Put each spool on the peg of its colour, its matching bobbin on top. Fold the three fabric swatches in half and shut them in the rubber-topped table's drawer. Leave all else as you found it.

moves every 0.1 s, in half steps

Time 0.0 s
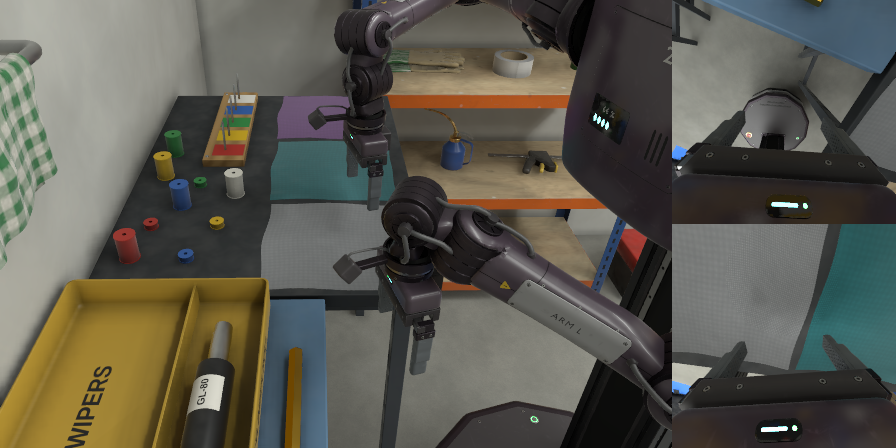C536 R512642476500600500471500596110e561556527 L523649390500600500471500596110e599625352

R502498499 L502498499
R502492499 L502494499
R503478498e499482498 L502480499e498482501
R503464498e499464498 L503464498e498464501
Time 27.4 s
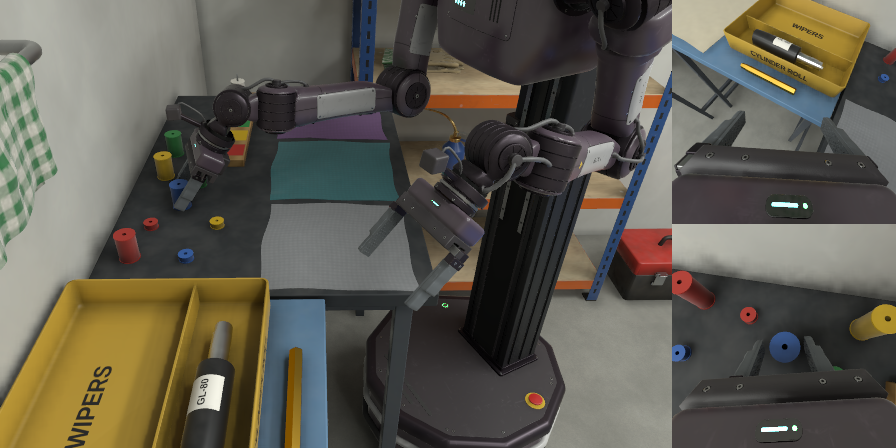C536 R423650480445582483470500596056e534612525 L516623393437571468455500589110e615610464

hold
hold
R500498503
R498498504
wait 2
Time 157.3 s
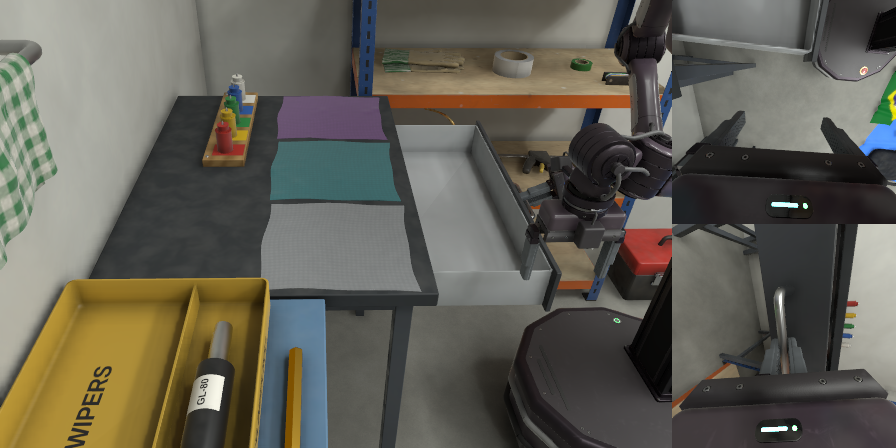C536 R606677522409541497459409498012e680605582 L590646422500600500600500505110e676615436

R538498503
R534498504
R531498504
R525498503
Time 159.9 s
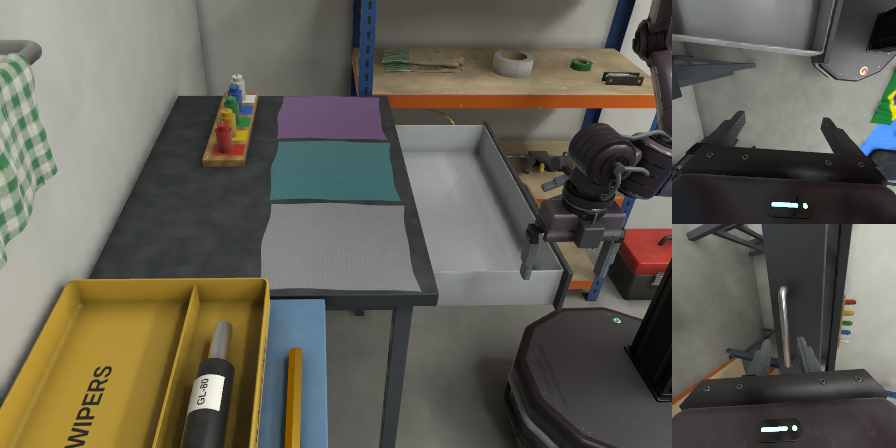C536 R620674523410543497457410498036e689602584 L590646422500600500600500505110e676615436

hold
R504500499
hold
hold
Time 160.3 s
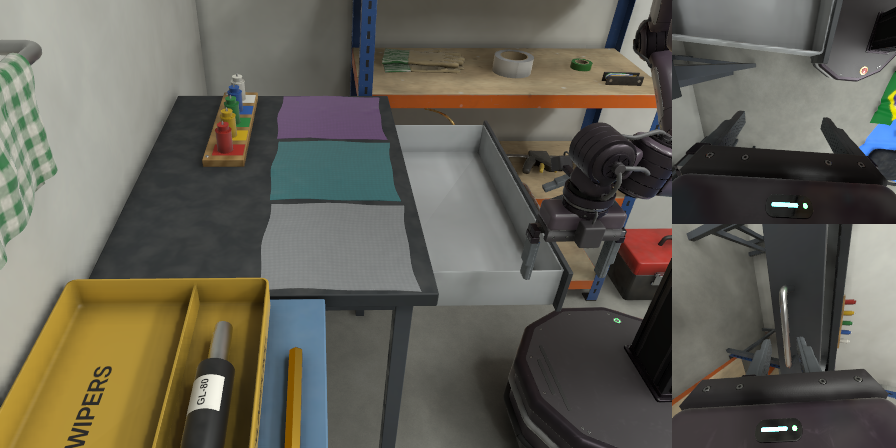C536 R620674522410543497457410498036e690602583 L590646422500600500600500505110e676615436

R500498500
hold
R500494500 L503494500
R503484500e498484501 L503484500e500486500
R503470500e500468500 L502468499e500468500
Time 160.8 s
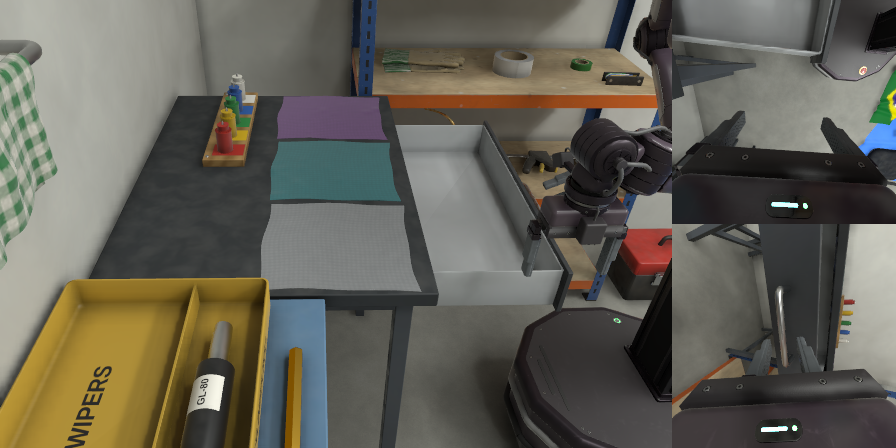C536 R620671522410543497457410498036e690600584 L590643422500600500600500505110e676614436

R502456499e500458500 L502456499e497458500
R502448499e501456504 L503448500e497458500
R501452502e501456504 L501452502e497460500
R501456502e500458503 L500456500e497460500
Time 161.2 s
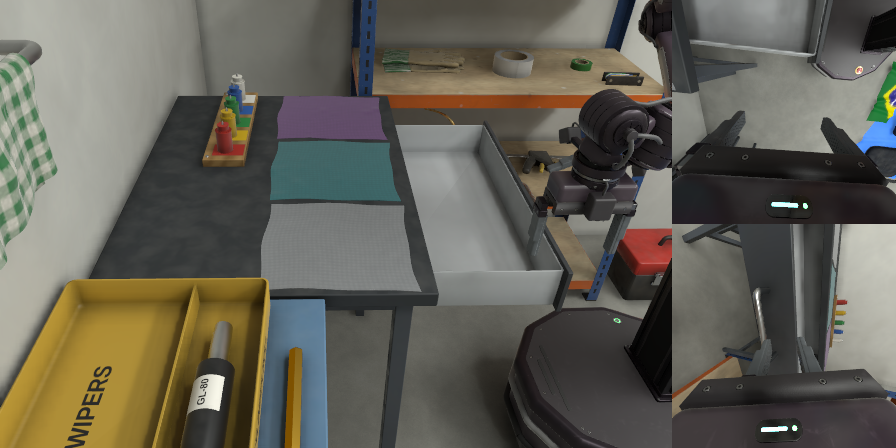C536 R620660523410543497457410498036e690591584 L590633422500600500600500505110e675605436

R502458499e498460501 L502458499e499460498
R502460499e500460500 L502460499e500460500
R500460500e500460500 L503462500e500460500
R500462500e500460500 L503462500e500460500
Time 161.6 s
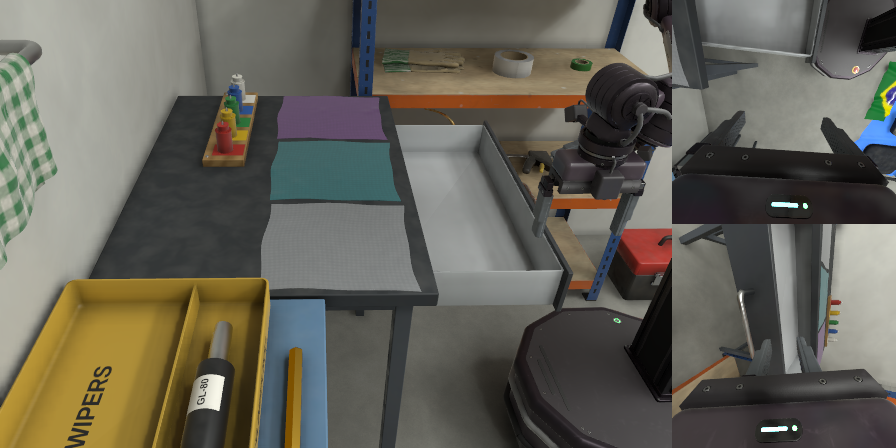C536 R620651522410543497457410498036e690582584 L590624422500600500600500505110e675596436

R503470500e499464496 L503468500e503460500
R503484500e498474494 L502482499e503470500
hold
hold
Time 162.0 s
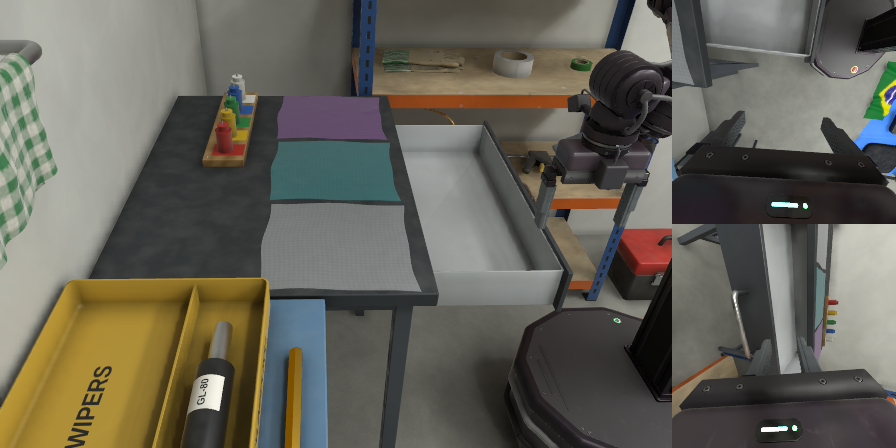C536 R620649522410543497457410498036e689576583 L590621422500600500600500505110e676590436

L501498502
hold
R502498499500500500524 L503498500500500500460
R485496491500500490500 L497504510500500500460
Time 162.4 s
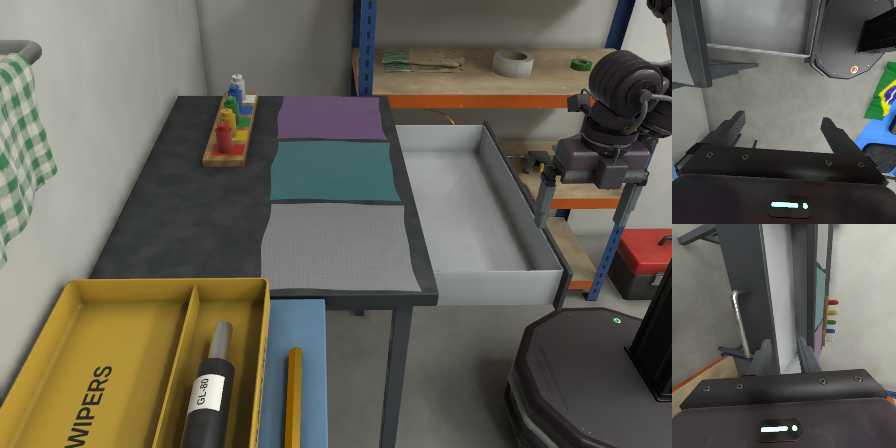C536 R620649522410544497456410498036e689577583 L590621422500600500600500505110e676590436

R463494478500500477500 L489512524500500500460
R448492472501500469500 L482516532
R445492469501500466500 L480518533500500500460
R450492468501500466500 L480518533
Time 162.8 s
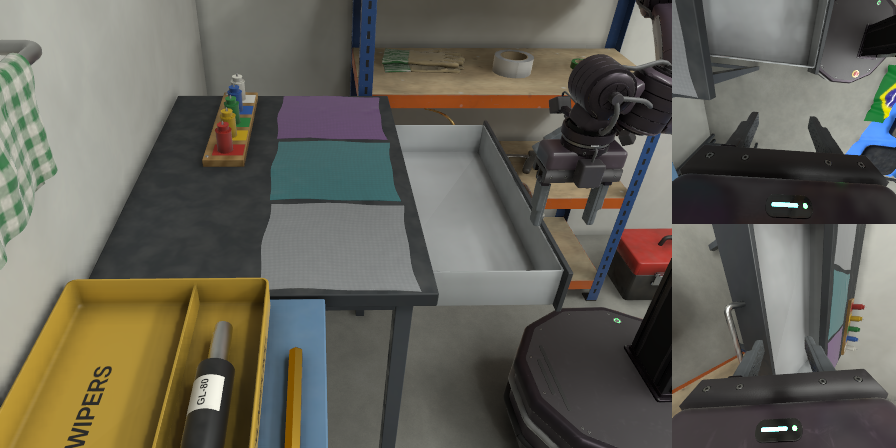C536 R608647516423563498437423498060e684578584 L585625429501600500600499505064e674591435

R450490468501500469500 L482516532
R450490468501500469500 L483516534
R451490470500500467500 L483516534
R451490470500500467500 L483516534
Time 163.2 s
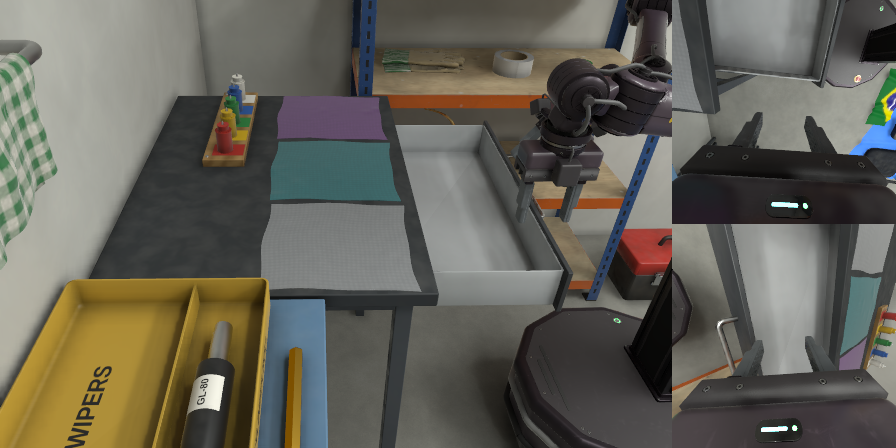C536 R597646509440580498420440497060e677582579 L581629436501600500600499505060e671591435

R451490470500500467500 L482518532501502502500
R451490470501500466500 L480518533
R452488471501500466500 L483516534
R452488471501500469500 L483516534
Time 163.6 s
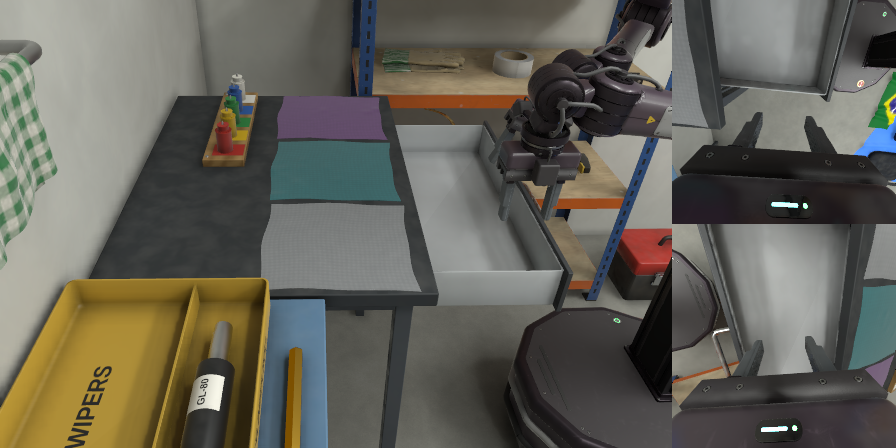C536 R585644503463593499407463497060e669588567 L577633444500600500600500504060e667590435

R454488470501500469500 L483516534
R454488470500500467500 L483516534
R454488470500500467500 L482516532
R452486469501500466500 L483518534
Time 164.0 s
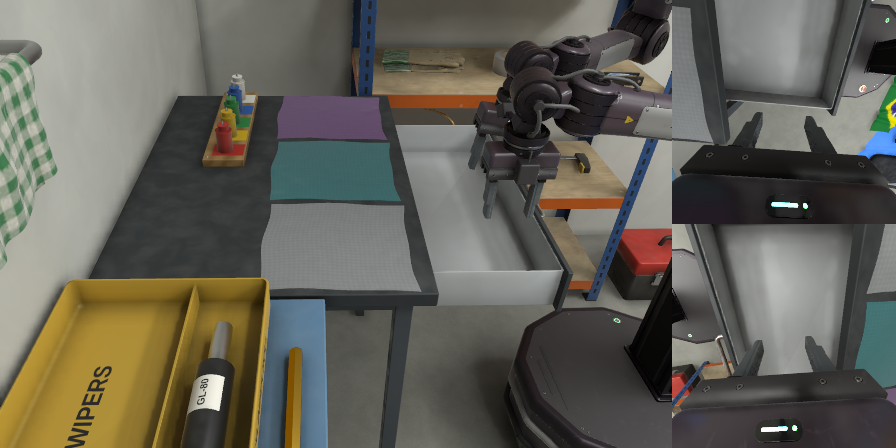C536 R575641496487599500401487497060e658590548 L572637451500600500600500504060e662590436

R452484469501500469500 L483516534
R468488479501500479500 L489510524
R489494493
R501498502500500500500
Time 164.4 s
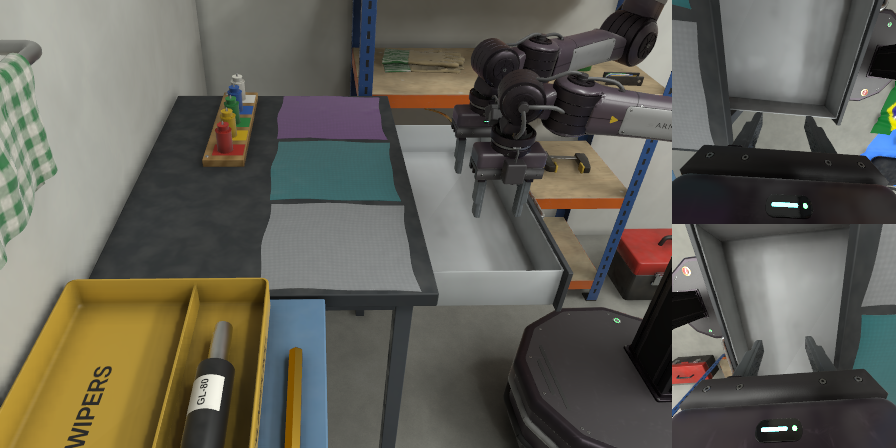C536 R568640492500600501400500497060e646587537 L570640455500600500600500504060e659589437

R504498502498500501500
hold
L500500500
hold
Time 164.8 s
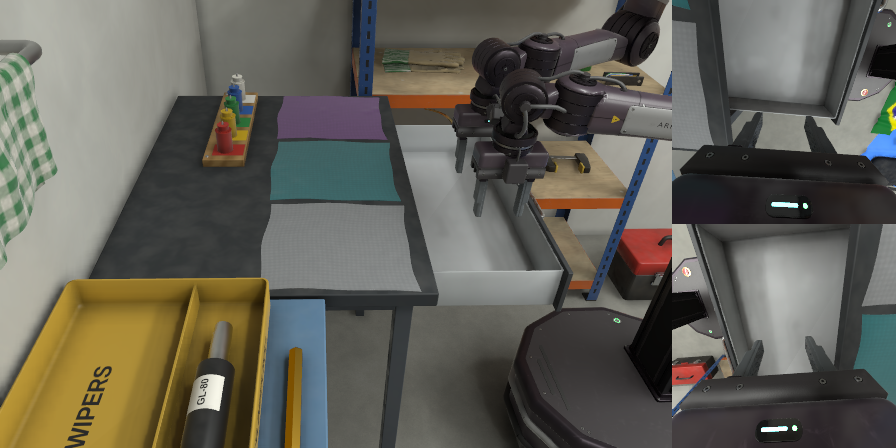C536 R569640492500600500400500497060e647587536 L570639455500600500600500504060e659589437

hold
R501498502 L500498503
hold
R501498502
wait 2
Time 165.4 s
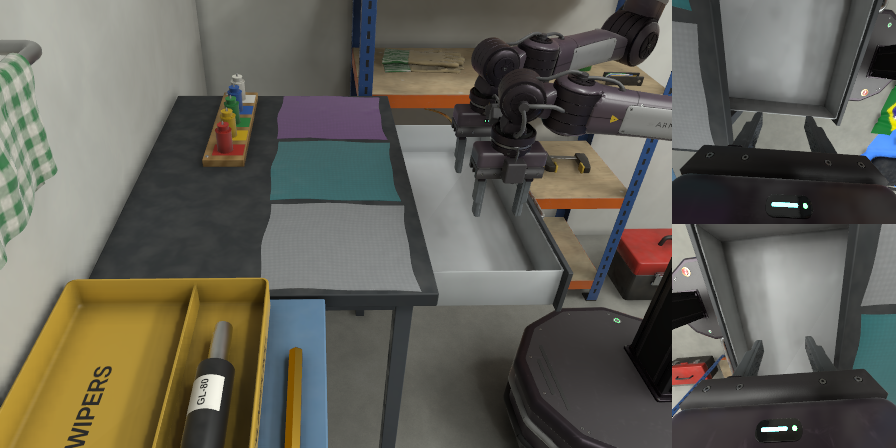C536 R568640492500600500400500497060e647587536 L570639455500600500600500504060e659589437

B501500500
B505501500
B513503500
B521506500
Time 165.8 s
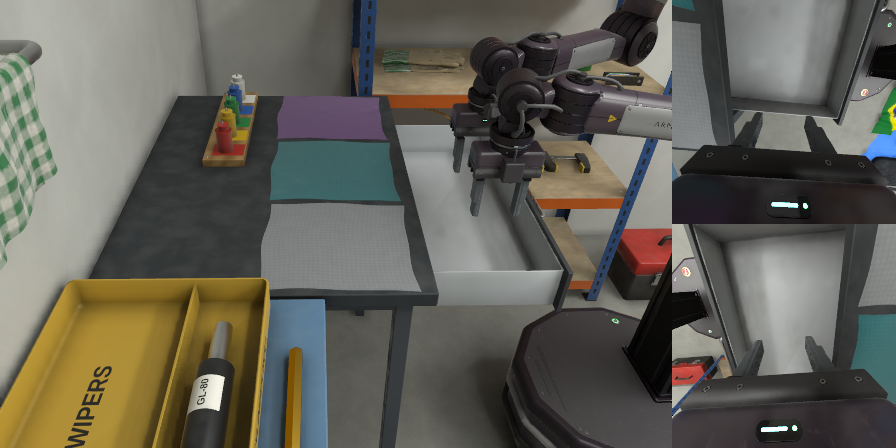C536 R567639492500600500400500497060e644587536 L568639455500600500600500504060e656589437

B529508499
B535509499
B541510499
B545511500
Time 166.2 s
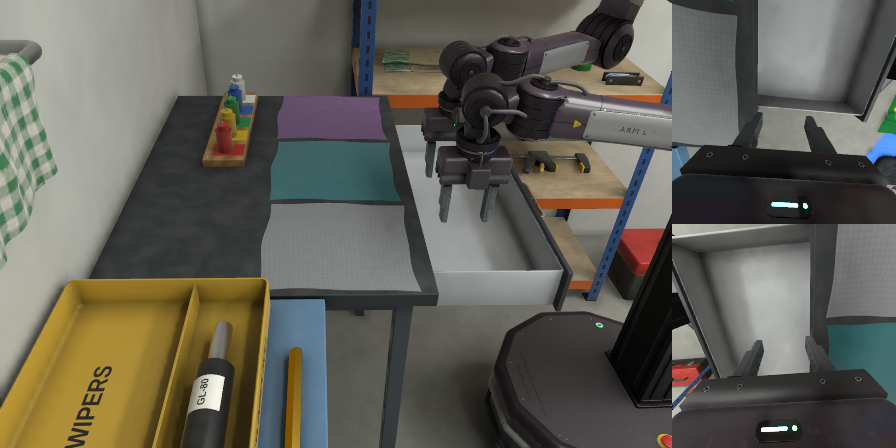C536 R551640487500600500400500497060e629587531 L552640450500600500600500504060e641589432

B548512500
B549513499
B550513499
B550513499
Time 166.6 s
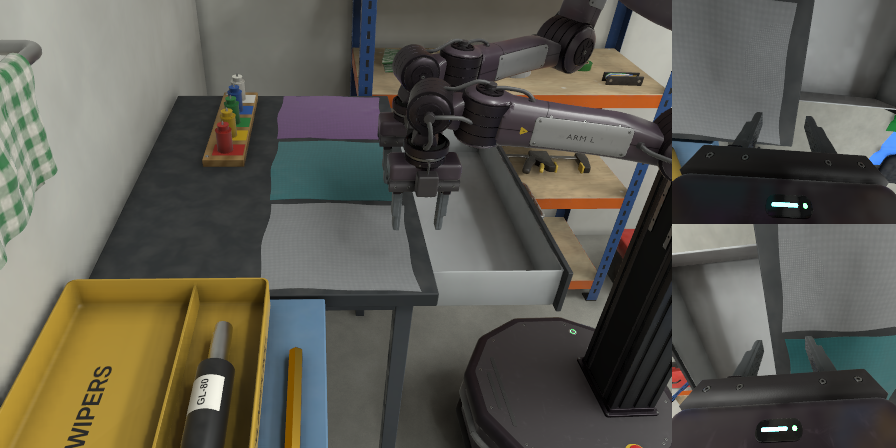C536 R530640481500600500400500497060e608587525 L531639444500600500600500504060e620589425

B548512499
B545511499
B540510500
L504498502 B534509500
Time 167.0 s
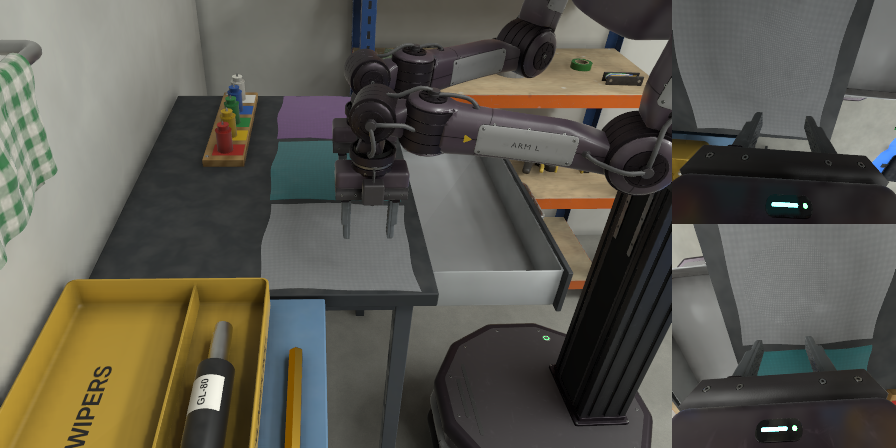C536 R510640475500600500400500497060e589587519 L511640438500600500600500503060e600589419

B528507499
B521506499
B514504500
hold
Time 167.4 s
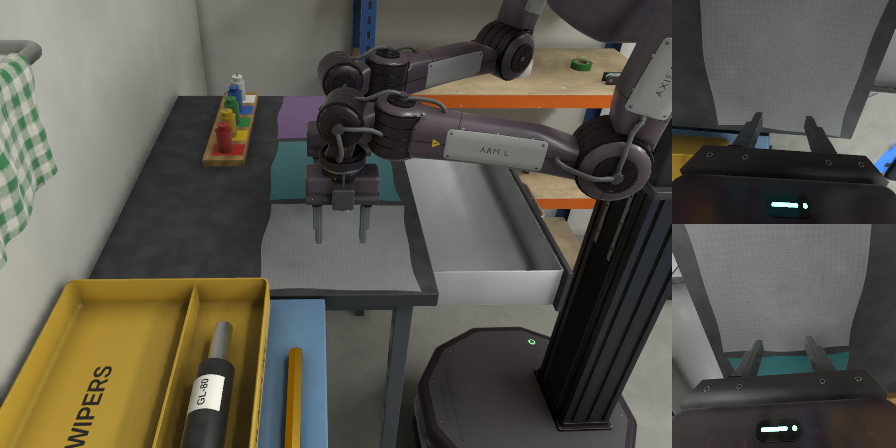C536 R500640472500600500400500497060e579587516 L501640435500600501600500503060e591589416

hold
hold
hold
hold
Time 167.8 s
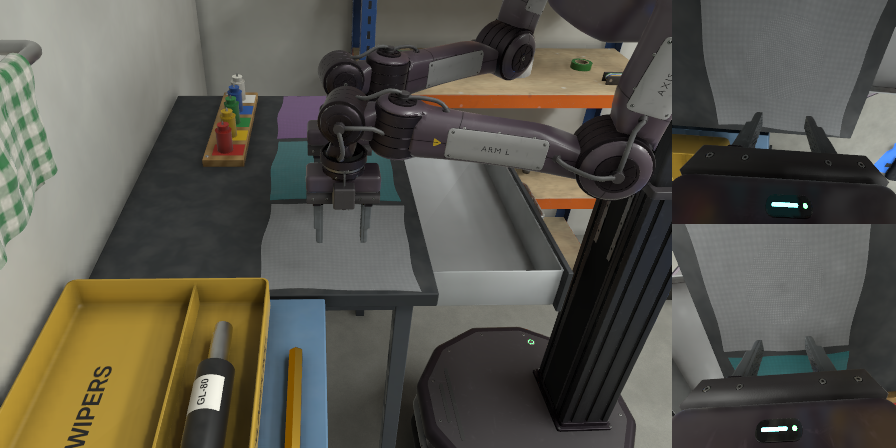C536 R501639472500600500400500497060e579587516 L502639435500600500600500503060e591589416

hold
hold
hold
hold
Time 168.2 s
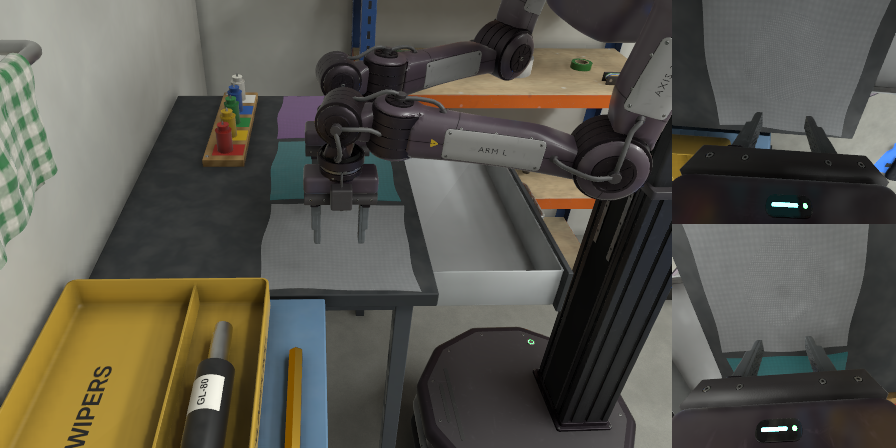C536 R500640472500600500400500497060e579587516 L501640435500600500600500503060e590589416

hold
R502538499 L499538498
R500572497500498500500 L496572495
R502564496 L496562495
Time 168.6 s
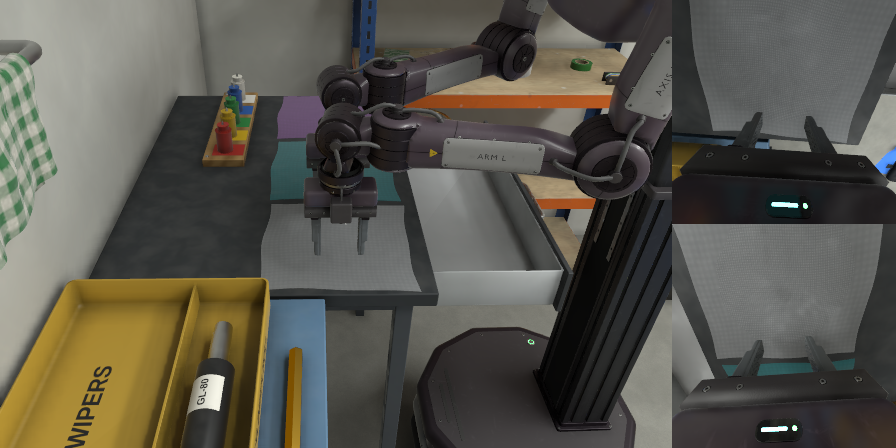C536 R500648472500600500400500497060e579587514 L501648434500600500600500503060e590589416

R502536499 L499534498498498501500
R503518500 L503518500
R504510502 L503510500
hold
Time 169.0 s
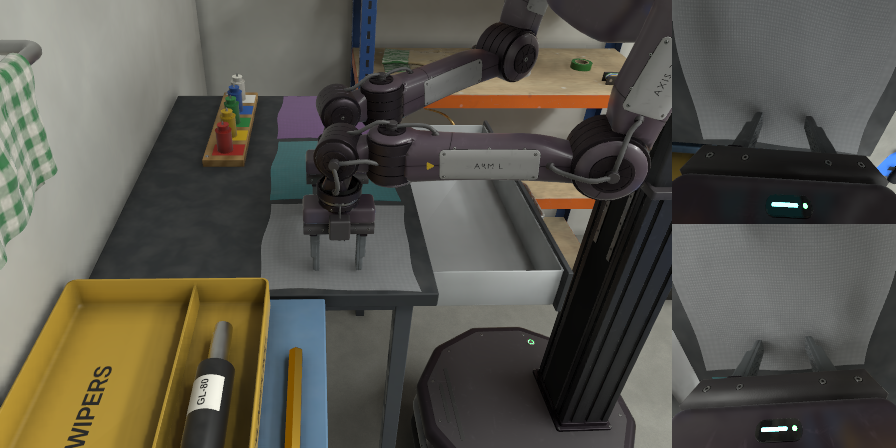C536 R500653471500600500400500496060e580587512 L501653434500600500600500504060e589589416

R501500502
hold
hold
hold
hold
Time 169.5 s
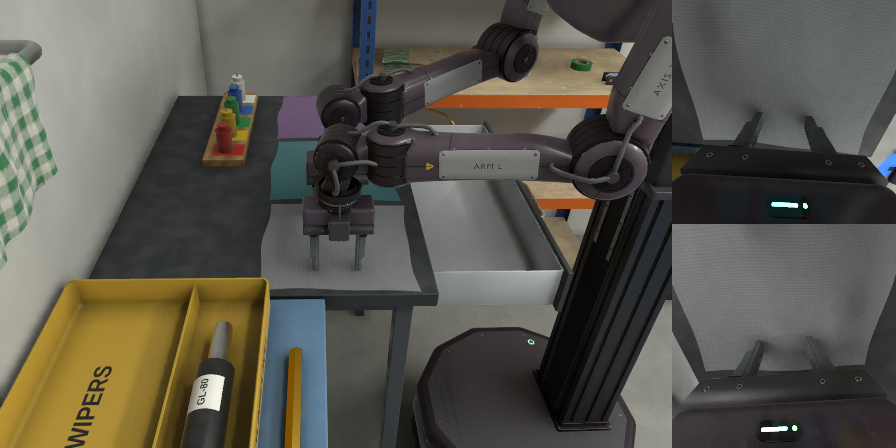C536 R500654471500600500400500496060e580587512 L500654434500600500600500504060e589589416

R504498502 L504498502
L506498501
R504498502
hold
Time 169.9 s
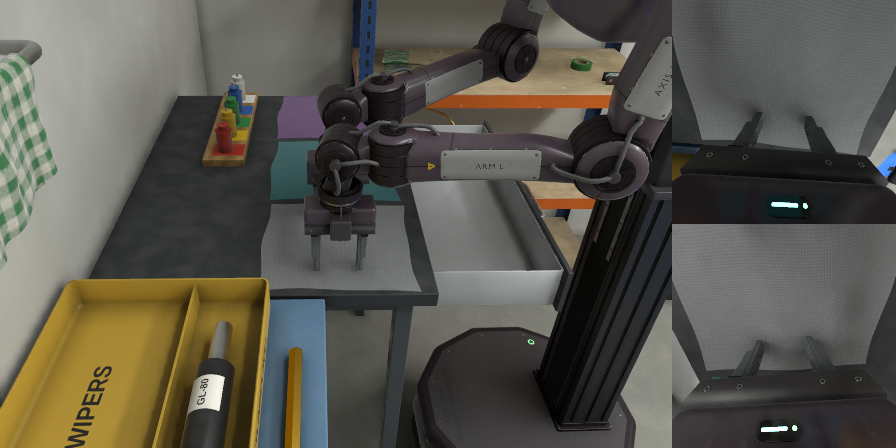C536 R501653472500600500400500496060e580587512 L501653434500600500600500504060e590589416

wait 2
R500500500 L500500500
R497504500 L498504501502500499500
R498504501 L498506501
R501504502
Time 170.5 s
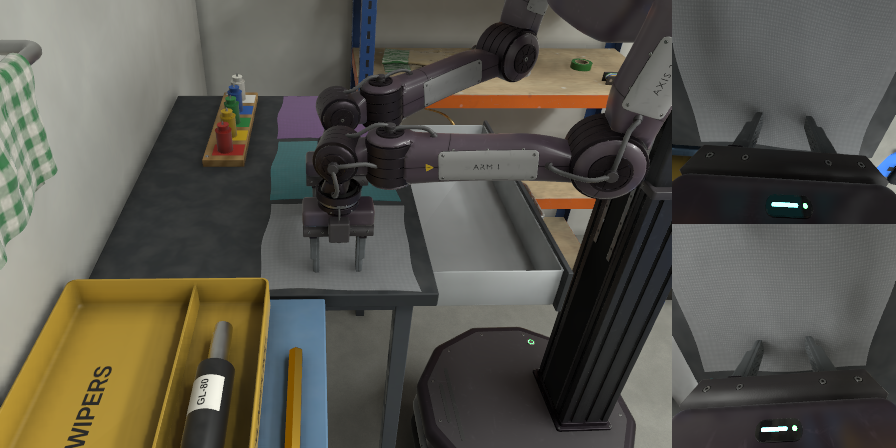C536 R500654472500600500400500496059e580587512 L500654434501600500600499504060e589589417

L503502500
hold
hold
R501502502500500500490 L500502500500502500490
R501502502500500500490 L500502500500502500490
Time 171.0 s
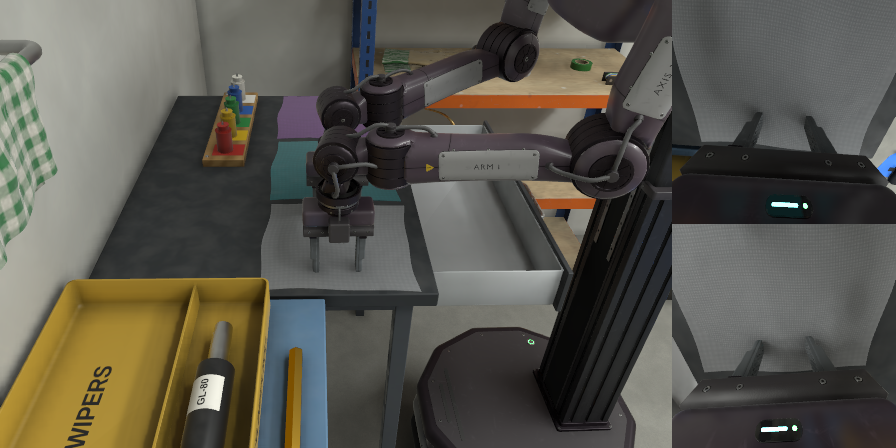C536 R500654472500600500400500496059e580587512 L500654434500600500600500504060e589589417

R503502500500500500490 L503502500500500500490
hold
L503502500500500500503
R501502502500500500504
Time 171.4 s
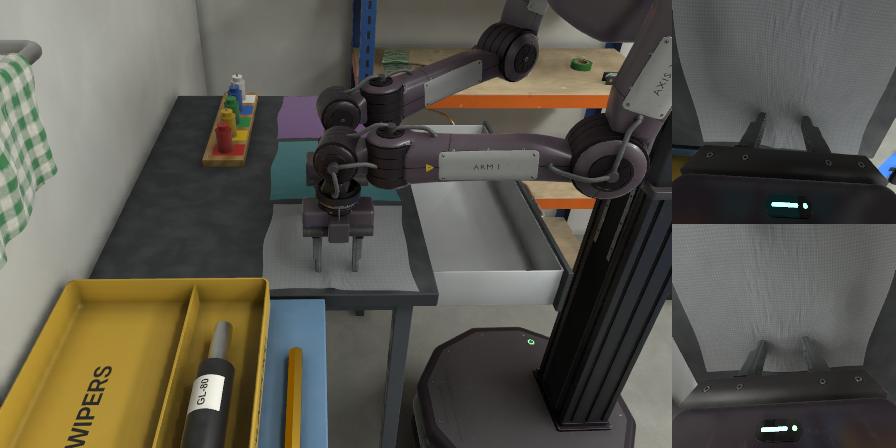C536 R500654471500600500400500496050e580587512 L500654434500600500600500504051e589589417

R501502502500500500497 L503502500500500500496
hold
hold
R501502502500500500492 L503502500500500500492
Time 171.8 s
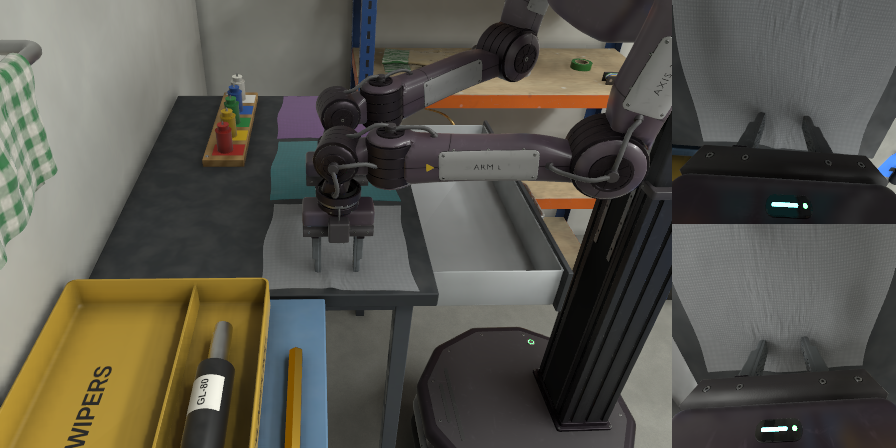C536 R500654471500600500400500496047e579587512 L500654434500600500600500504053e589589417

hold
R504502502502500499503
hold
hold
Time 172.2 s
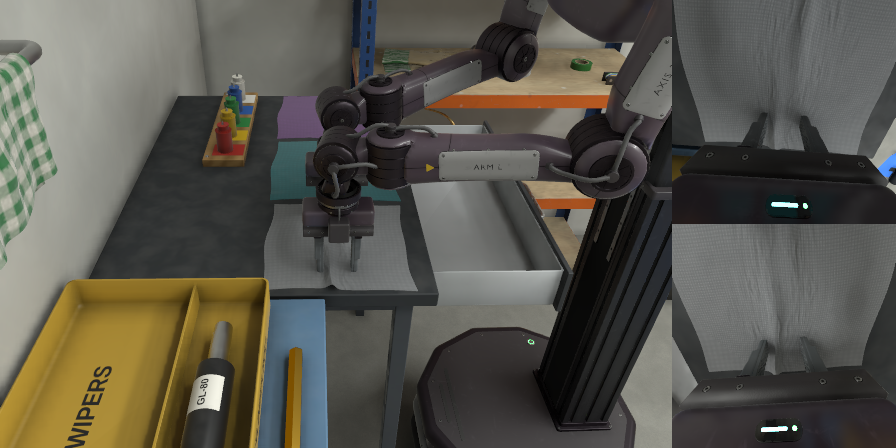C536 R500654471500600500400500496047e579587512 L500654434500600500600500504046e589589417

R503502500500500500492 L503502500500500500494
R501502502500500500490
R501502502500500500490
R501502502500500500494
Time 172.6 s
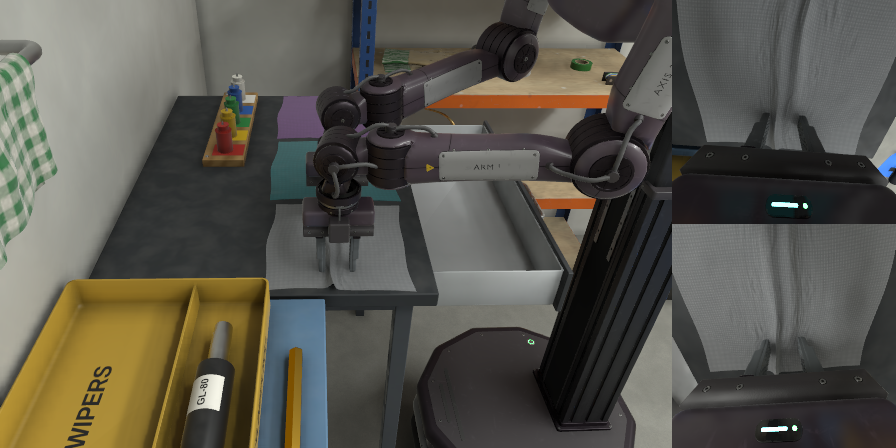C536 R500654471500600500400500496038e579587512 L500654434500600500600500504040e589589417

R503502500500500500496 L503502500500500500493
hold
hold
hold
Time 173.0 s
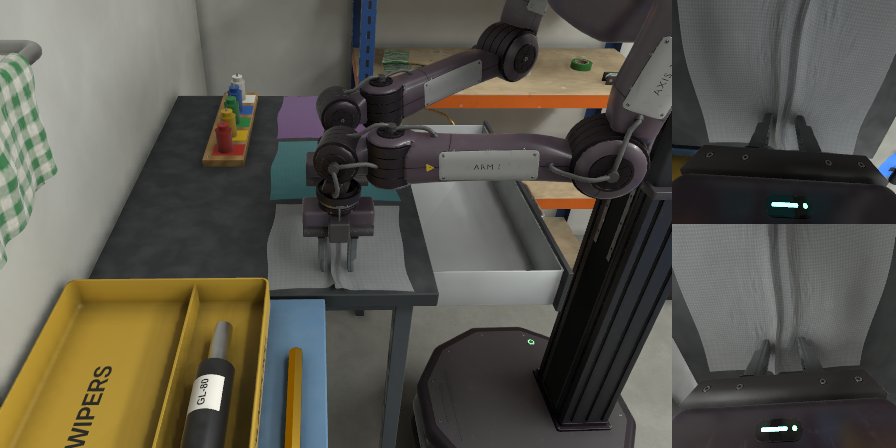C536 R500654471500600500400500496039e579587512 L500654434500600500600500504034e589589417

hold
hold
R503502500500500500492 L503502500500500500494
hold
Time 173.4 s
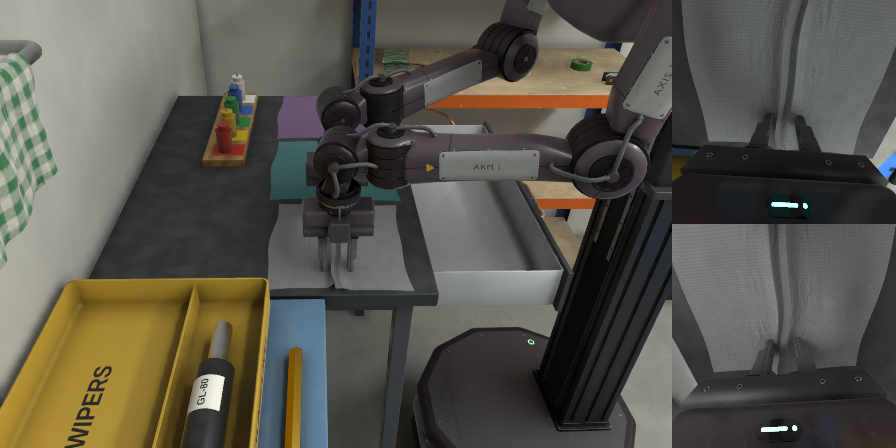C536 R500654471500600500400500496027e579587512 L500654434500600500600500504034e589589417

hold
hold
R501502502500500500495 L502502499500500500494
hold
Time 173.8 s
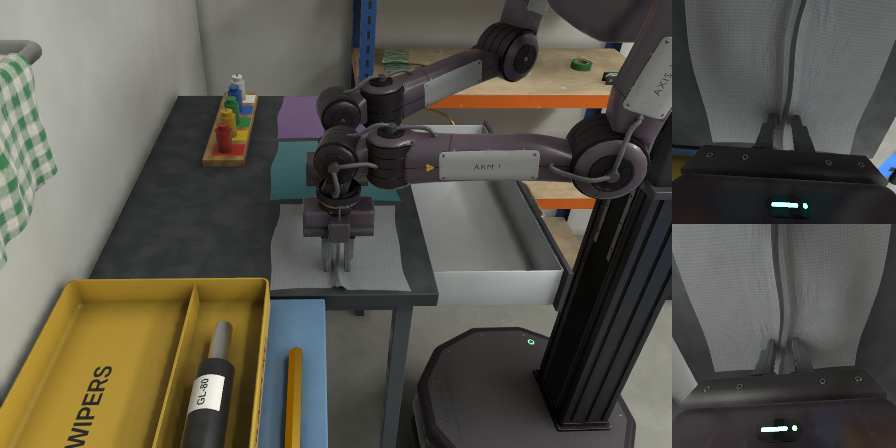C536 R500654471500600500400500496023e579587512 L500654434500600500600500504023e589589417

R501502502500500500492 L503502500500500500493
hold
R504502502500500500503
hold
hold
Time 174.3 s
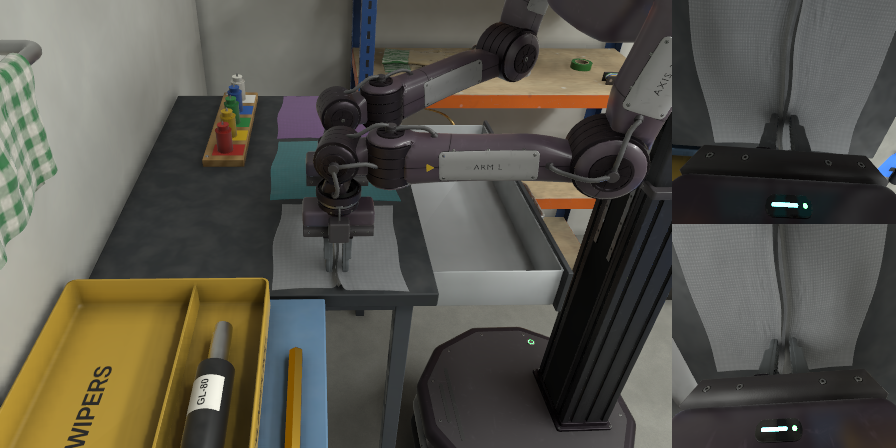C536 R500654471500600500400500496015e579587512 L500654434500600500600500504016e589589417

R503502500500500500495 L503502500500500500494
R501502502500500500491
R501502502500500500491
R503502500500500500491
